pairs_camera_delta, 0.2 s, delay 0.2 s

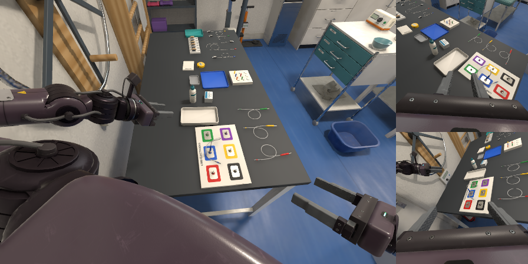R 250 130 368, -59 -30 75, 80 -10 59, 110. L -113 -74 576, 60 -6 79, 66 59 -46, 38. Camera 1455, 0 -59 -80

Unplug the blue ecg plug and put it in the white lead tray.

R: position x=+0 y=+0 z=+0 rotation rx=+0.1 ry=+0.0 rz=+0.0 | L: position x=+10 y=+9 z=+3 rotation rx=-1.0 ry=-0.8 rz=+0.5
